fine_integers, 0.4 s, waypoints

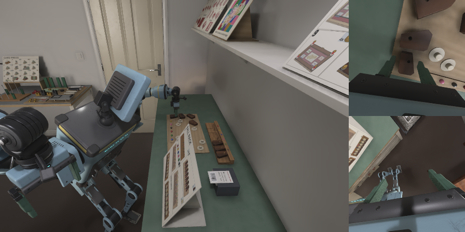R 376 -381 385, 0 0 -100, 0 -100 0, 110. L 179 681 47, -1 1 -100, 58 -82 -2, 58. Base. Camera 794 -489 793, -41 76 -51, 88 47 0
37575,-38082,38505,31405,10,18,11000,17852,68125,4701,-29822,-9457,179,5798,0,0,0

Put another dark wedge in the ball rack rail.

37580,-38075,38502,31404,9,16,11000,18054,68020,2427,-29780,-9591,174,5798,-8,-4,2
